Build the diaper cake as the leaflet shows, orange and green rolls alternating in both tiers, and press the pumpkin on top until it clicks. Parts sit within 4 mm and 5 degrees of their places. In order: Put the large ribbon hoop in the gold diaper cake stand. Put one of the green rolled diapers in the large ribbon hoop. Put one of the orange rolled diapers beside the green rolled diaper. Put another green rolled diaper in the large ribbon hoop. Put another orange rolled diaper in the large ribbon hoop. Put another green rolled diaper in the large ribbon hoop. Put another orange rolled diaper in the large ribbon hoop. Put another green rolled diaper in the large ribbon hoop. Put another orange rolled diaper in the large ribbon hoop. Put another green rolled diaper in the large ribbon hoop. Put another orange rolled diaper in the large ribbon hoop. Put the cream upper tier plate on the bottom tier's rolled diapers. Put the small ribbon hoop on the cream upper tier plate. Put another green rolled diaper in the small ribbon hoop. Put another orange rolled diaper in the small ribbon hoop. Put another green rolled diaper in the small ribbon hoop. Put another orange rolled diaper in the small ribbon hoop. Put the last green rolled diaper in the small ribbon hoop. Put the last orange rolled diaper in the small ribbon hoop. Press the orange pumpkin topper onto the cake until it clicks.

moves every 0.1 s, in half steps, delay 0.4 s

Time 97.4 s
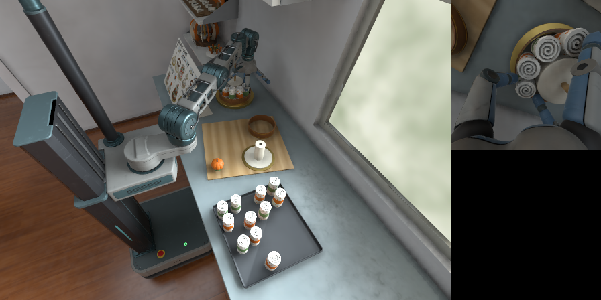C551 R528687522500600501499499600046t500467658i624500638m500532658r376500638e488634463

R504486404
R504496387
R504500385
R502500387
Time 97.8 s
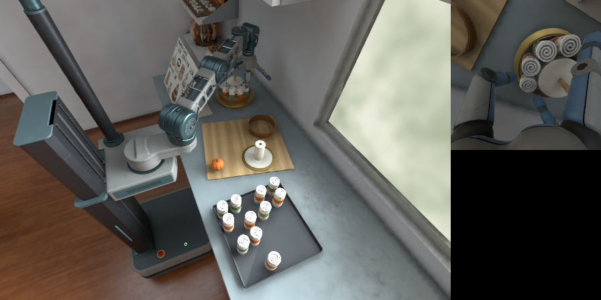C551 R528679519500600500499500600053t500463658i624500638m500536658r376500638e488624459

R502502385
R502502385
R502502385
R504502385
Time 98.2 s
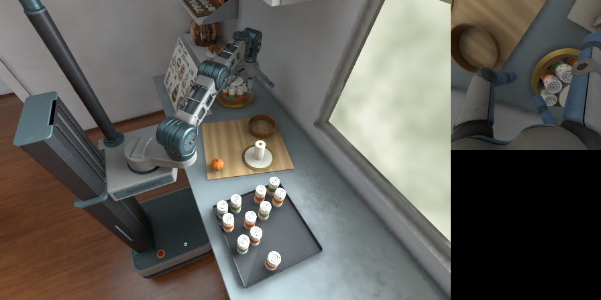C551 R529678494501600500499500600054t500463658i624500638m500536658r376500638e487619432

R504502385
R504502385e466528428
R502502385e463528430
R500502385e465502430
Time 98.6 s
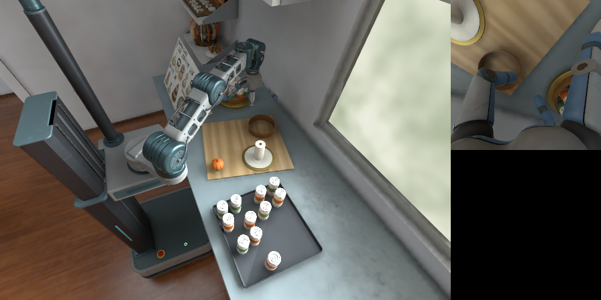C551 R529678473501600500499500600054t500463658i624500638m500536658r376500638e484618416

R504500385e470470429
R504502387e473452434
R504502387
R504502385
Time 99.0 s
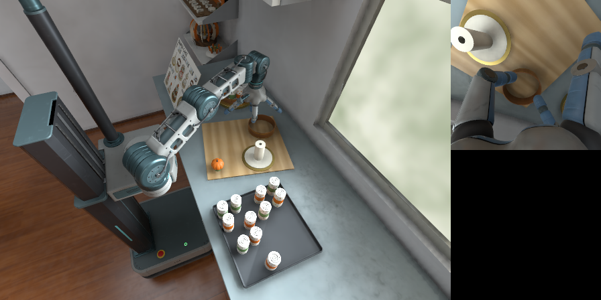C551 R530679449501600500499500600054t500463658i624500638m500536658r376500638e477620400

R504502385
R502502385e471490447
R504502385e475494450
R502502385e482496453
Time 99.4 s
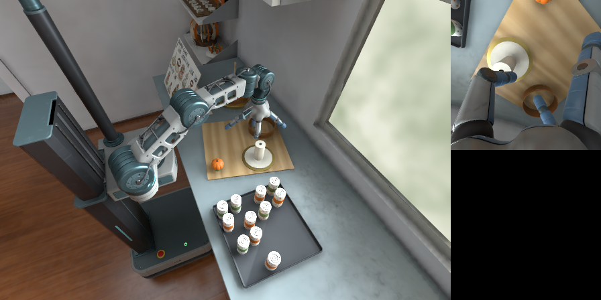C551 R531679425500600500499500600054t500463658i624500638m500536658r376500638e471612385

R504502387
R504502387
R504502385
R504502385e490504454
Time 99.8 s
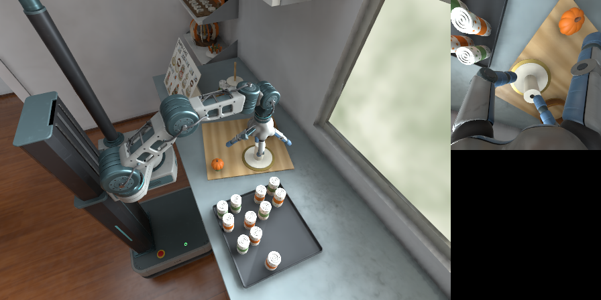C551 R532680400500600500499500600054t500463658i624500638m500536658r376500638e465609374

R502502385
R502502387
R504502387
R504502387e507512452
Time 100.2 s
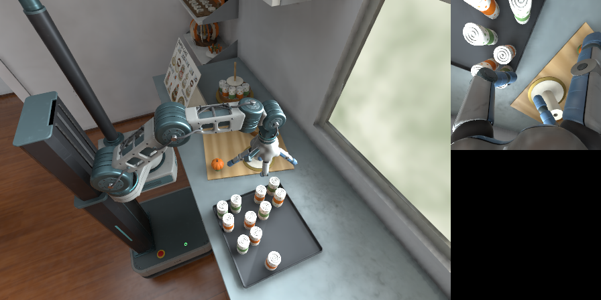C551 R533680376500600500499500600054t500463658i624500638m500536658r376500638e463608363

R504502385e505516452
R504502385e509518451
R504502387e513514451
R504504387e517518450
